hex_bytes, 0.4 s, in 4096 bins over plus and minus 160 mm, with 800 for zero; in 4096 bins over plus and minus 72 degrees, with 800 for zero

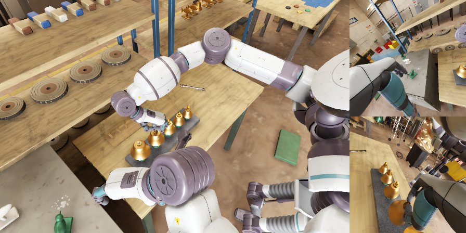R -69 832 595, 0 100 2, 100 0 5, 1, tips 24 42 133, 28 71 136, 9 56 78. L -91 555 188, 0 100 1, 99 0 -10, 119, tips 21 14 152, 30 -130 154, 6 -130 154. Base. Camera 992, 2 77 64, 100 -3 0

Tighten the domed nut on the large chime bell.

7EB7EB7F67FB801D16FF1800800800800800800800800800800800800800800800000800800800800800800800800800800800800
